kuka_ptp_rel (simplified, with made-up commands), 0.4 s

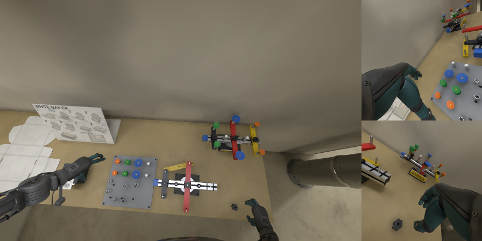R joints -47 78 -57 126 -57 -67 133, 51 -341 995, 1 0 -100, 97 -25 1, 43, tips 14 18 124, 24 76 126, 6 76 126, -10 40 66. L joints 29 104 -85 120 -7 3 69, 288 434 1087, 2 2 -100, -82 57 0, 96, tips 15 12 123, 24 -106 124, 6 -106 125, -10 -40 66. Torso joints 655. Base. Camera 219 -3 1796, 40 -2 -92, -5 -100 0

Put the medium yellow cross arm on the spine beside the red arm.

R: GRIP(42.9)
L: PTP_REL {A1 2.66, A2 -9.54, A3 -1.10, A4 1.50, A5 -0.29, A6 -15.57, A7 4.89}
